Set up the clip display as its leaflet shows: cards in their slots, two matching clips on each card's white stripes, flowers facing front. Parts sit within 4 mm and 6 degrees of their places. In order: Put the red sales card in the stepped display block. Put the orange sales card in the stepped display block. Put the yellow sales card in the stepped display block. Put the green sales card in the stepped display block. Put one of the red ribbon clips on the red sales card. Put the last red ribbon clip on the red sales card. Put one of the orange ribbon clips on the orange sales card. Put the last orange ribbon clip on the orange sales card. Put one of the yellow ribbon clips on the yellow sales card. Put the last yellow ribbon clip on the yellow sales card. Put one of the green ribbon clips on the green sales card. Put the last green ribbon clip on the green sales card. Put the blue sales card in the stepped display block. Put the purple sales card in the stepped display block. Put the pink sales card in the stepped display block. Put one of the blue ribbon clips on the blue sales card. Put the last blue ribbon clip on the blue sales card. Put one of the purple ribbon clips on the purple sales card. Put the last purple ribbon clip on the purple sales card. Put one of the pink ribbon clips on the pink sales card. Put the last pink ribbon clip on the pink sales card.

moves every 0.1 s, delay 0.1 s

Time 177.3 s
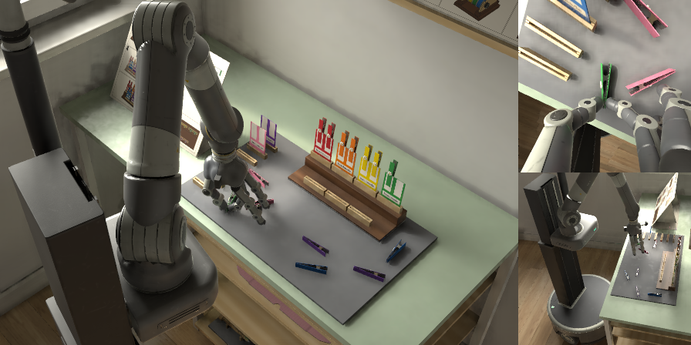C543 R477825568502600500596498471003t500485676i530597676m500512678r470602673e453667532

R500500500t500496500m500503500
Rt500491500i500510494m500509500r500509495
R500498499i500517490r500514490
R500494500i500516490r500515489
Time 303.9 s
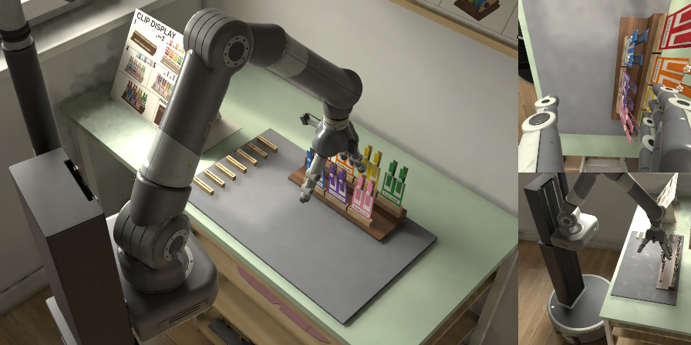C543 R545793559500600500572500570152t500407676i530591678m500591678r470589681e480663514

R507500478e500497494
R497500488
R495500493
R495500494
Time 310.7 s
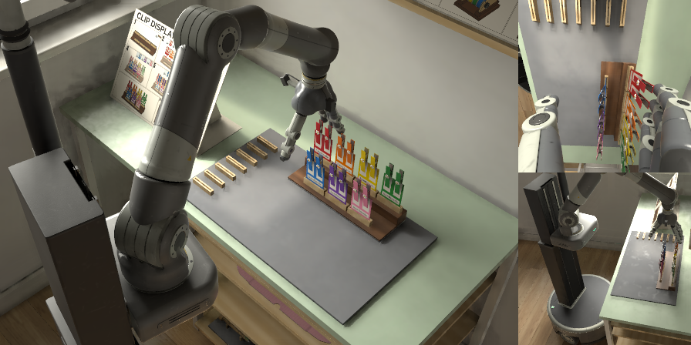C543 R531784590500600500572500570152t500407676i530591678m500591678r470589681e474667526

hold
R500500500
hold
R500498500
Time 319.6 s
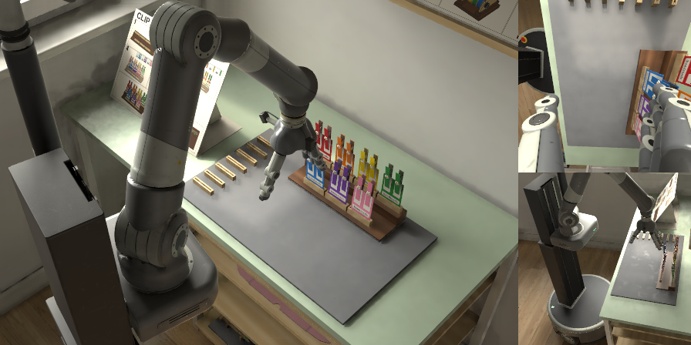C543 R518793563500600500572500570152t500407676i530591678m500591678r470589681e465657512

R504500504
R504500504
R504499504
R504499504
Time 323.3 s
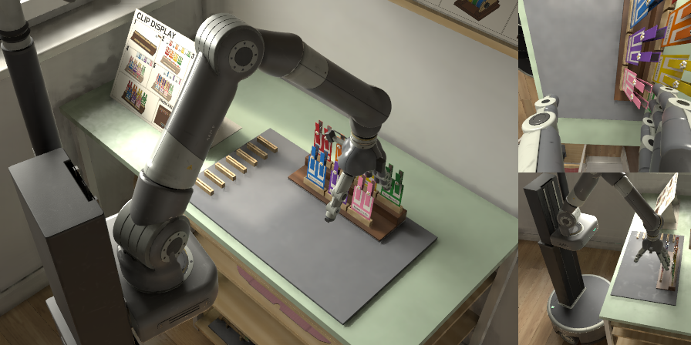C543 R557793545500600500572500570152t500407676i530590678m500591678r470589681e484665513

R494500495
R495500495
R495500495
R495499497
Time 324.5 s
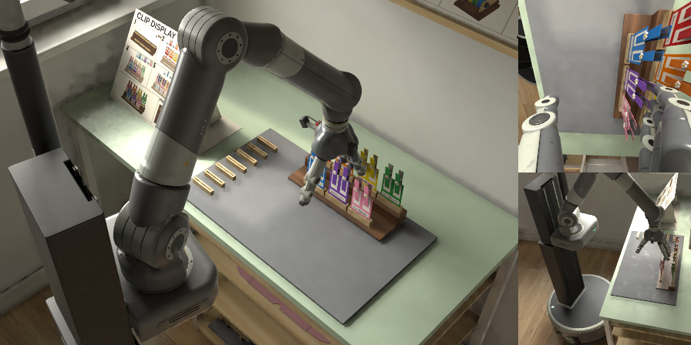C543 R542793558500600500572500570152t500407676i530590678m500591678r470589681e477663516

R494500495
R495500497
R498500510
R499500525
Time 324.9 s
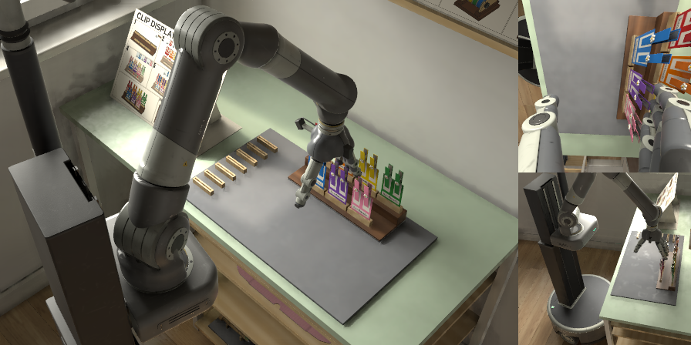C543 R540793557500600500572500570152t500407676i530590678m500591678r470589681e475662514

R485501535
R471500536
R471499524
R479500510
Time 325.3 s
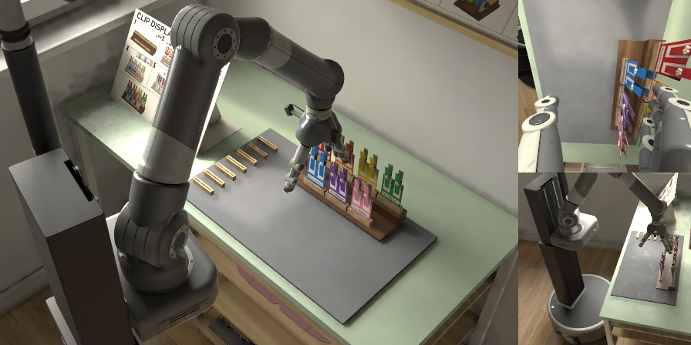C543 R532793571500600499572500570152t500407676i530590678m500591678r470589681e473664520

R488500499
R493499496
R494500495
R496499495
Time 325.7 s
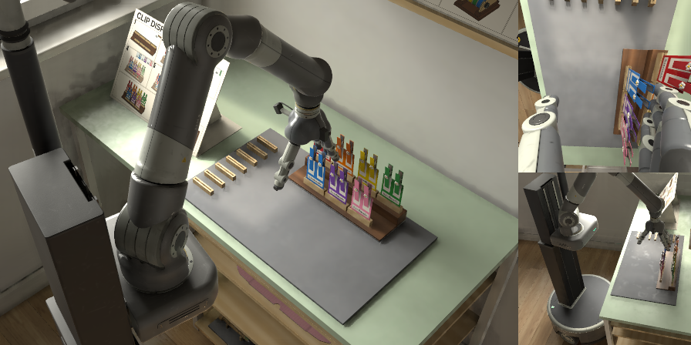C543 R527793571500600500572500570152t500407676i530590678m500591678r470589681e470662519

R499494498
R502490501
R502492502
hold
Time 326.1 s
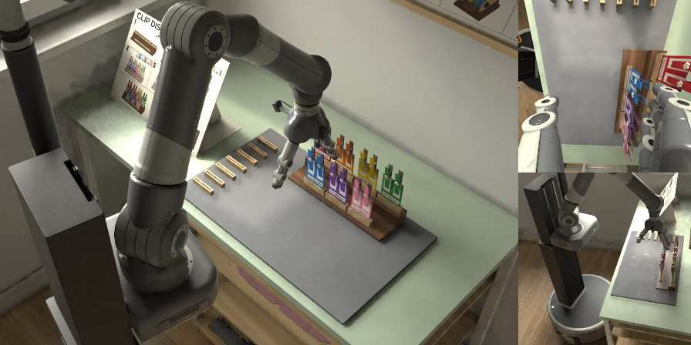C543 R526790571500600500572500570152t500407676i530590678m500591678r470589681e469661517

hold
hold
R500493500e496499500
R500484500500501500500
R501474499500503500500
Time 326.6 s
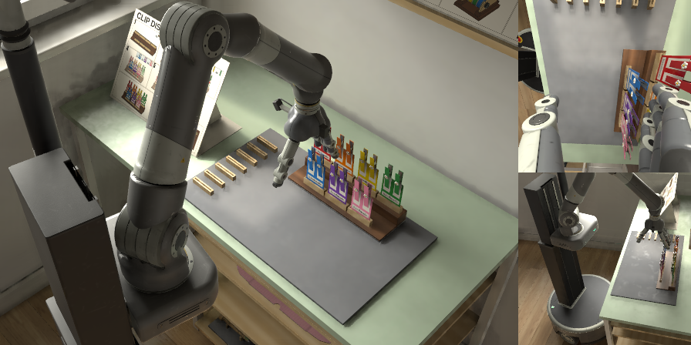C543 R526789571500600500572500570152t500407676i530590678m500591678r470589681e468661517

R503469498500507500500
R506472497500517500500
R509479495500527501500
R511485495500534501500
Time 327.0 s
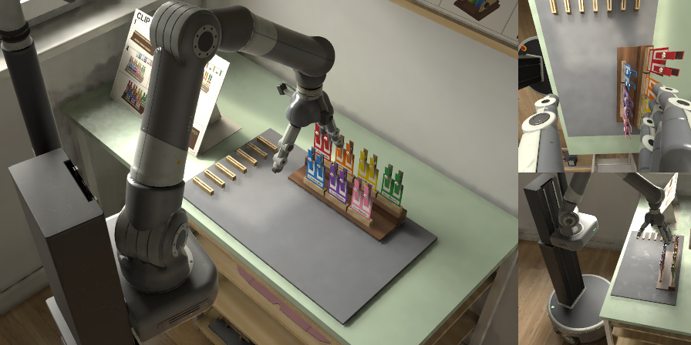C543 R528777570500600500581500559152t500407676i530590678m500591678r470589681e465657512

R513488494499537500500
R513488493499538500500
R512488493500538500500
R513488493500538500500
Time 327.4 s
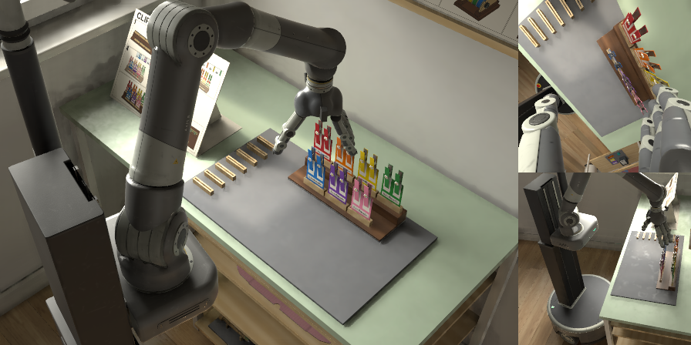C543 R533771568500600500600500508152t500407676i530590678m500591678r470589681e464657513

R513489493500538500500
R513490493500537500500
R512489494500534500500e496502507
R509492495500526500500e496502506
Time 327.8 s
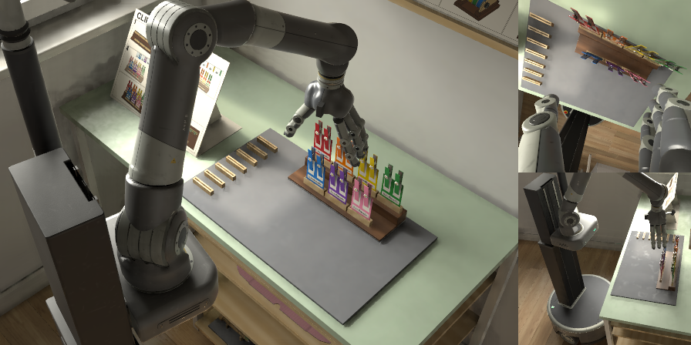C543 R539766564500600500587500451152t500407676i530590678m500591678r470589681e464658513

R505496498499516500500
R503498499499508500500
R501499499
hold
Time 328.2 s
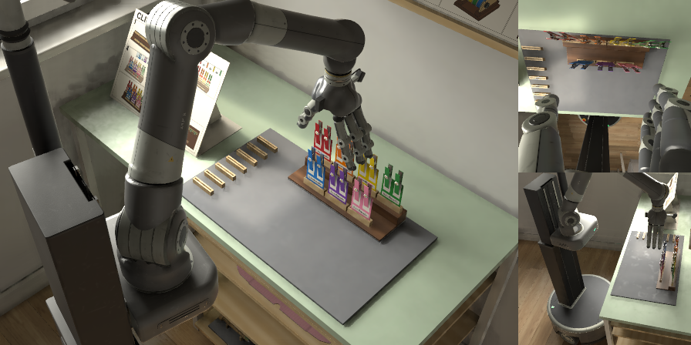C543 R542763563499600500570500428152t500407676i530590678m500591678r470589681e463659516

R500499500500500499500
hold
hold
R496503500500494500500
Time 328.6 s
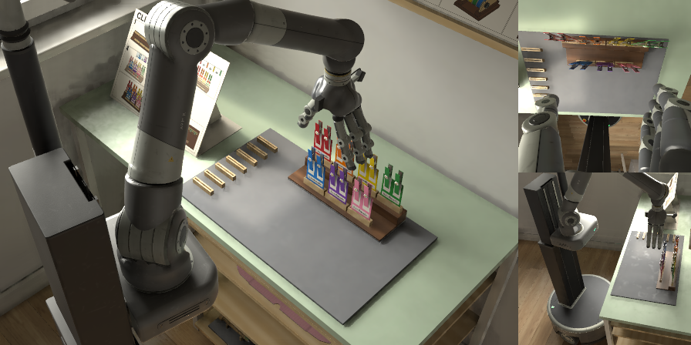C543 R541763563500600500569500428152t500407676i530590678m500591678r470589681e462658516

R491506500500486500500
R484510502500476500500
R479514502500468501500
R476516503500463500500
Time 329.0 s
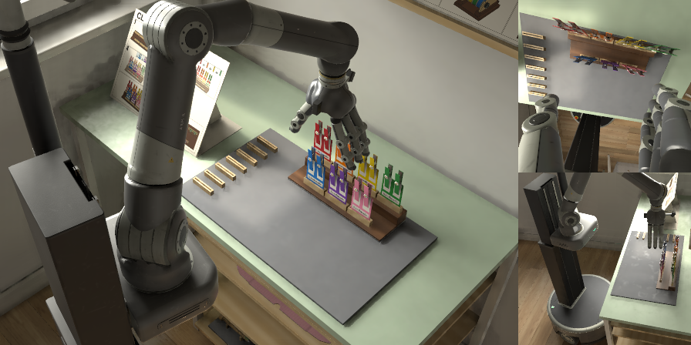C543 R537766563500600500583500444152t500407676i530590678m500591678r470589681e462657514

R475517503501462500500
R474516503500462500500
R475516503500462500500
R475517503500462501500
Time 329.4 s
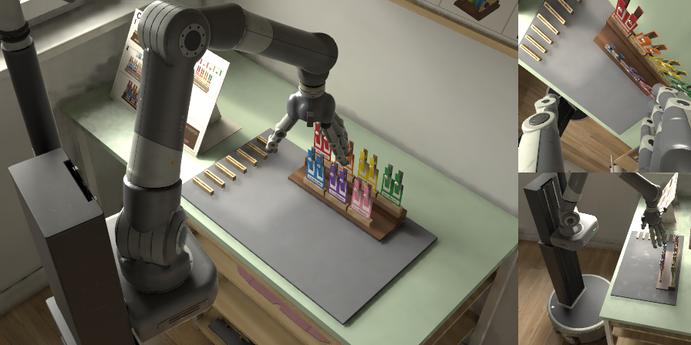C543 R527773565500600500600500499152t500407676i530590678m500591678r470589681e461655509

R475517503500463501500
R477518503500465500500
R480520502500470500500
R486523501500480500500
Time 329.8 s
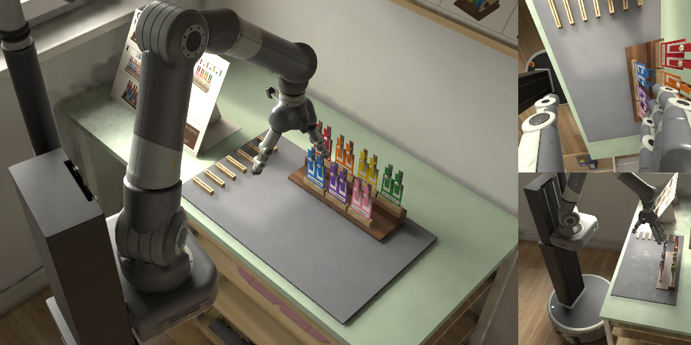C543 R516781566500600500584500554152t500407676i530590678m500591678r470589681e460655508

R493525501501490500500
R498521500501496501500
R499514500
R500507499
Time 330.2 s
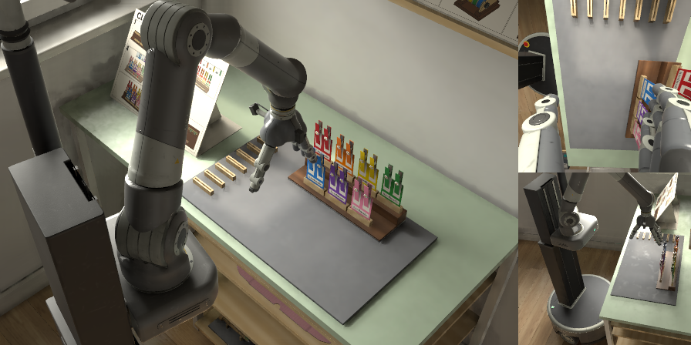C543 R512791567500600500571500570152t500407676i530590678m500591678r470589681e462657512

hold
R500500500
hold
hold
hold
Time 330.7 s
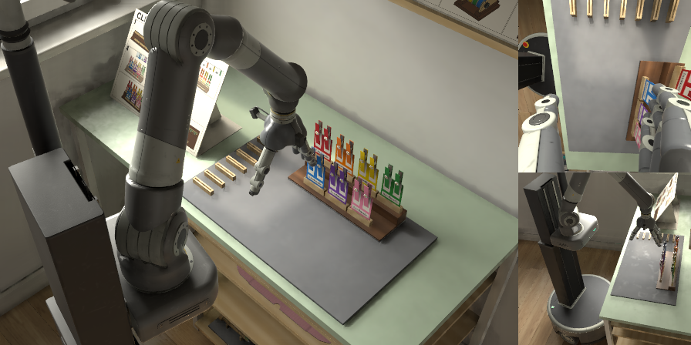C543 R512793567499600500572500570152t500407676i530590678m500591678r470589681e463657513

R502500502499500499500
R504500505
R505501506
R506500506
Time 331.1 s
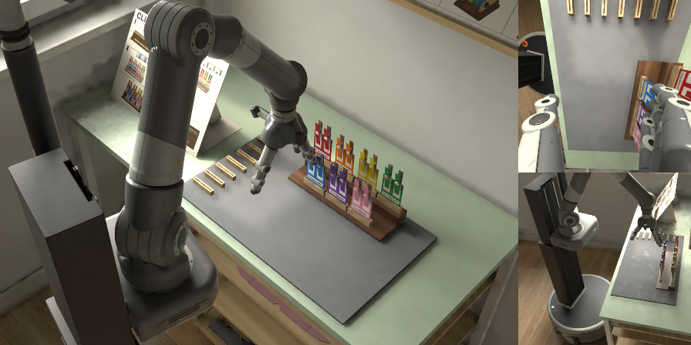C543 R513793568500600499572500570152t500407676i530590678m500591678r470589681e463658514

R507500506
R507500506
R506500506
R505499506e500503506
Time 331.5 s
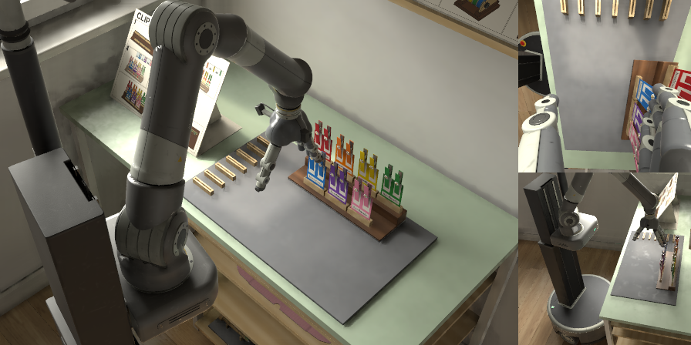C543 R516793571500600499572500570152t500407676i530590678m500591678r470589681e464659516

R503499504e499502504
R501500498e499500500
R497500484r500505496
R496500469r500508495
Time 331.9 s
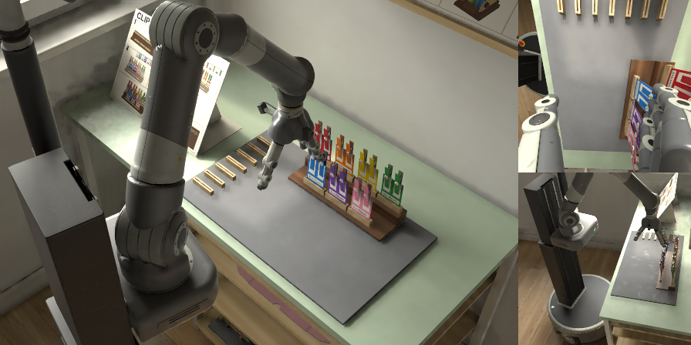C543 R517793571500600499572500570152t500407676i530590678m500590678r470589681e464660518

R511499461
R526500461r500499499
R528501474
R521500489
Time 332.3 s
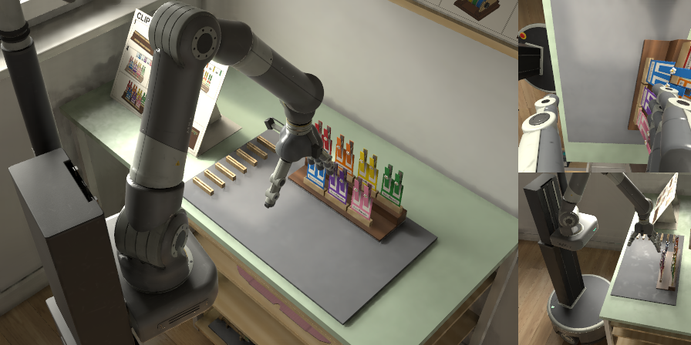C543 R523793555500600500572500570152t500407676i530590678m500590678r470593677e465657510

R512499500
R508500505
R507500506
R506500507
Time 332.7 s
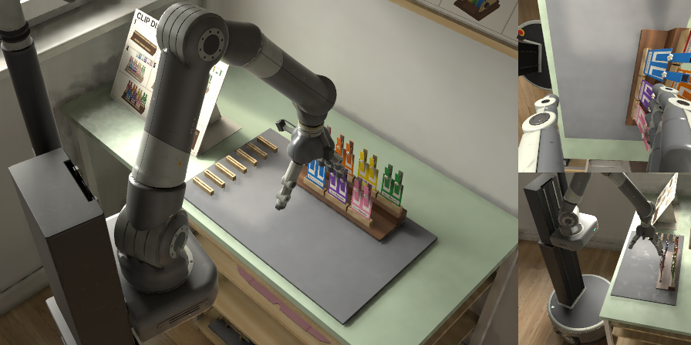C543 R528793555500600500572500570152t500407676i530590678m500590678r470590678e469658511

R506500506
R506500506
hold
R500500499
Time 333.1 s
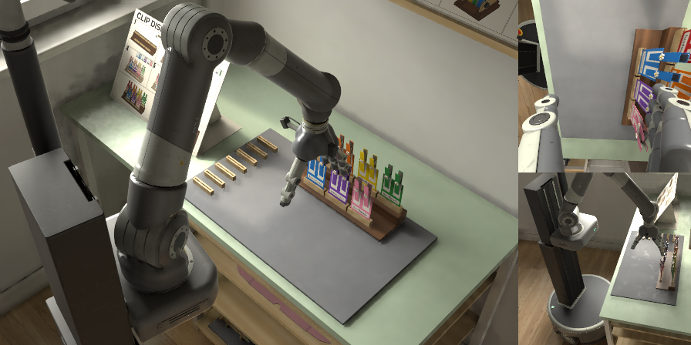C543 R531793558500600499572500570152t500407676i530590678m500590678r470590678e470659513

R497499485
R497500469
R510500460
R526499462
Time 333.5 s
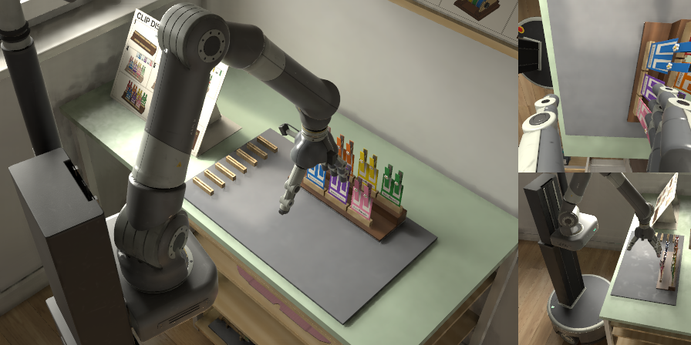C543 R530793549500600500572500570152t500407676i530590678m500590678r470590678e469657510

R528500475
R521500489
R512500499
R508500505
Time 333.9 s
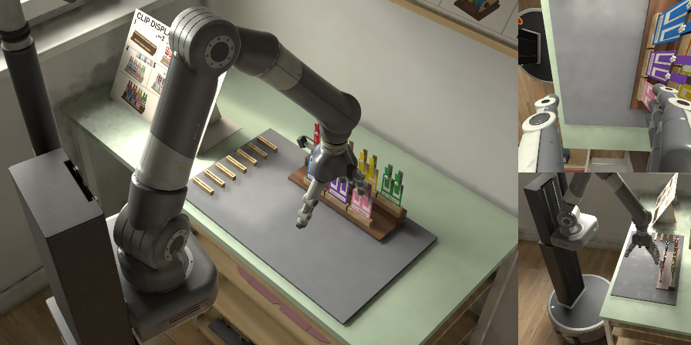C543 R541793539500600500572500570152t500407676i530590678m500591678r470590678e474658507

R506500506
R506500506
R506500506
R506500506
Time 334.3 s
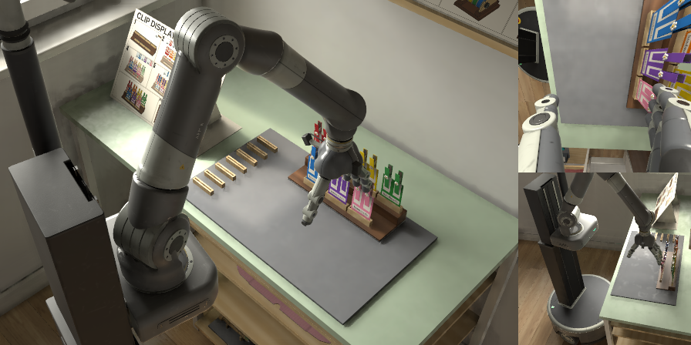C543 R543793542500600499572500570152t500407676i530590678m500591678r470590678e476659509

R504500504
R501499501
R499494499
R498488497
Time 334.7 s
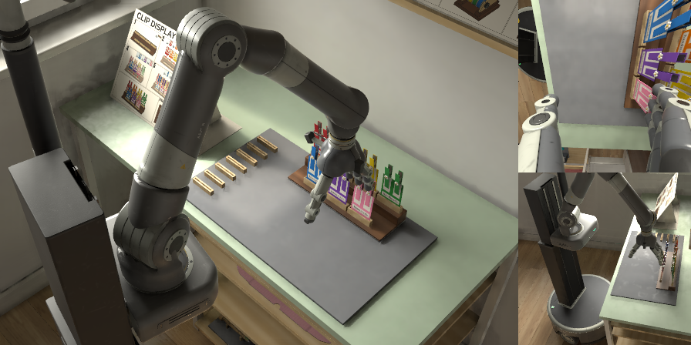C543 R545792543500600499572500570152t500407676i530590678m500590679r470590678e477660510

R500483495
R507480494
R523486493
R537494493e517510509
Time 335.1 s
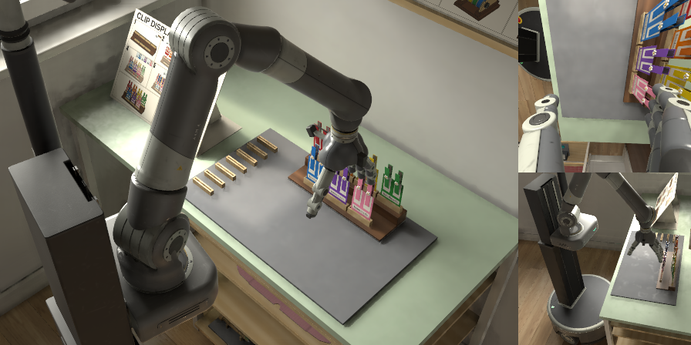C543 R547785541501600500572500570152t500407676i530590678m500590678r470590678e474658506

R539501491
R532504491
R520502492
R509501496
